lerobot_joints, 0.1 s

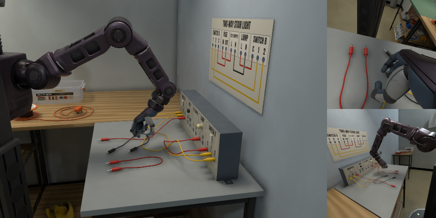R joints -12 124 -63 93 -17 65 40, 121 -507 877, -35 -14 -93, 3 99 -16, 12, tips 15 22 91, 15 57 92, 6 36 62, -8 33 55, -18 33 50. Torso joints 602. Base. Camera -782 -731 1309, 93 15 -32, 16 -99 0
{"j1.pos": -12.1, "j2.pos": 124.4, "j3.pos": -63.5, "j4.pos": 93.0, "j5.pos": -17.3, "j6.pos": 65.5, "j7.pos": 39.7, "grip.pos": 15, "thumb_x.pos": 14.5, "thumb_y.pos": 22.1, "thumb_z.pos": 90.6, "index_x.pos": 14.8, "index_y.pos": 56.9, "index_z.pos": 91.9, "middle_x.pos": 5.5, "middle_y.pos": 36.4, "middle_z.pos": 62.4, "ring_x.pos": -8.2, "ring_y.pos": 33.4, "ring_z.pos": 55.4, "little_x.pos": -17.9, "little_y.pos": 32.7, "little_z.pos": 49.9, "t1.pos": 602.1, "forward.pos": 0.0, "left.pos": 0.0, "turn_left.pos": 0.0}

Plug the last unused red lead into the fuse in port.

{"j1.pos": -5.9, "j2.pos": 123.6, "j3.pos": -76.2, "j4.pos": 93.2, "j5.pos": -7.6, "j6.pos": 66.0, "j7.pos": 40.4, "grip.pos": 15, "thumb_x.pos": 14.6, "thumb_y.pos": 21.9, "thumb_z.pos": 90.6, "index_x.pos": 14.8, "index_y.pos": 56.9, "index_z.pos": 91.8, "middle_x.pos": 4.7, "middle_y.pos": 36.3, "middle_z.pos": 61.8, "ring_x.pos": -8.2, "ring_y.pos": 33.5, "ring_z.pos": 54.9, "little_x.pos": -17.6, "little_y.pos": 32.5, "little_z.pos": 49.4, "t1.pos": 602.1, "forward.pos": 0.0, "left.pos": 0.0, "turn_left.pos": 0.0}
